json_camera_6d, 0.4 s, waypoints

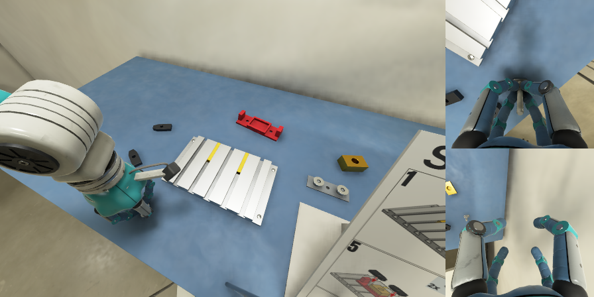R 413 -294 151, 15 15 98, 84 -54 -5, 60, tips 0 -36 123, 37 0 123, 0 37 123, -37 0 123. L -165 114 321, -1 62 79, 83 44 -34, 8, tips 0 11 123, 11 0 122, 0 -10 122, -10 0 122. Base. Head -6 52. Camera 354, 0 -61 -79
{"right": {"position": [0.413, -0.294, 0.151], "rotation": [-0.519, -0.829, 0.208, 0.842, -0.538, -0.046], "gripper": 0.060, "thumb": [0.000, -0.036, 0.123], "index": [0.037, 0.000, 0.123], "middle": [0.000, 0.037, 0.123], "ring": [-0.037, 0.000, 0.123]}, "left": {"position": [-0.165, 0.114, 0.321], "rotation": [0.552, -0.654, 0.517, 0.834, 0.437, -0.337], "gripper": 0.008, "thumb": [0.000, 0.011, 0.123], "index": [0.011, 0.000, 0.122], "middle": [0.000, -0.010, 0.122], "ring": [-0.010, 0.000, 0.122]}, "base": [0.000, 0.000, 0.000], "head": [-0.103, 0.908]}

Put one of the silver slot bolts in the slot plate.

{"right": {"position": [0.413, -0.294, 0.151], "rotation": [-0.519, -0.829, 0.208, 0.842, -0.538, -0.046], "gripper": 0.059, "thumb": [0.000, -0.036, 0.123], "index": [0.036, 0.000, 0.123], "middle": [0.000, 0.036, 0.123], "ring": [-0.036, 0.000, 0.123]}, "left": {"position": [-0.165, 0.114, 0.321], "rotation": [0.552, -0.654, 0.517, 0.834, 0.437, -0.336], "gripper": 0.000, "thumb": [0.000, 0.000, 0.116], "index": [-0.005, 0.000, 0.112], "middle": [0.000, 0.005, 0.112], "ring": [0.007, 0.000, 0.112]}, "base": [0.000, 0.000, 0.001], "head": [-0.104, 0.908]}
